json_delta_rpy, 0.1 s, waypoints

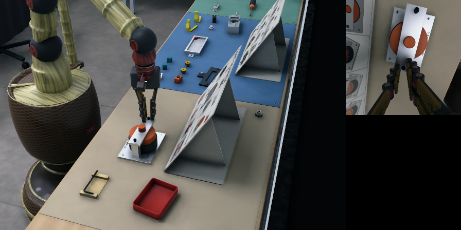R 617 -127 95, 0 0 -100, -90 -45 0, 14. Base. Camera 1272 -1043 933, -42 68 -60, 86 51 -2

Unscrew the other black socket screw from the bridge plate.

{"arm": {"position": {"x": 0.5, "y": 1.0, "z": -0.2}, "rotation": {"roll": -0.5, "pitch": 0.2, "yaw": -31.5}}}
